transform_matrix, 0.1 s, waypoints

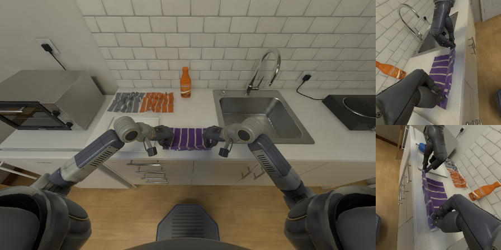R 408 -101 1003, 0 0 -100, 62 78 0, 0, tips 14 40 125, 25 49 125, 5 50 125, -10 43 56, -22 42 51. L 410 99 1004, 0 0 -100, -62 79 0, 0, tips 15 -40 125, 16 -53 126, 6 -45 63, -10 -43 56, -22 -42 51. Base. Head 0 52. Camera 108 0 1540, 62 0 -78, 0 -100 0
right matrix: -0.781 0.625 0.002 0.408 0.625 0.781 0.000 -0.101 -0.001 0.001 -1.000 1.003; gripper: 0.000; thumb: 0.014 0.040 0.125; index: 0.025 0.049 0.125; middle: 0.005 0.050 0.125; ring: -0.010 0.043 0.056; little: -0.022 0.042 0.051
left matrix: -0.786 -0.618 0.000 0.410 -0.618 0.786 0.000 0.099 0.000 0.000 -1.000 1.004; gripper: 0.000; thumb: 0.015 -0.040 0.125; index: 0.016 -0.053 0.126; middle: 0.006 -0.045 0.063; ring: -0.010 -0.043 0.056; little: -0.022 -0.042 0.051
base: 0.000 0.000 0.000
head: -0.001 0.900

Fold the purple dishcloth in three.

right matrix: -0.779 0.627 -0.003 0.404 0.627 0.779 0.005 -0.101 0.006 0.002 -1.000 0.999; gripper: 0.001; thumb: 0.018 0.072 0.110; index: 0.019 0.034 0.119; middle: 0.004 0.037 0.117; ring: -0.011 0.042 0.056; little: -0.021 0.041 0.052
left matrix: -0.786 -0.618 -0.001 0.406 -0.618 0.786 0.001 0.099 0.001 0.001 -1.000 0.998; thumb: 0.018 -0.071 0.110; index: 0.023 -0.022 0.110; little: -0.021 -0.041 0.051
base: 0.000 0.001 0.000
head: 0.002 0.897
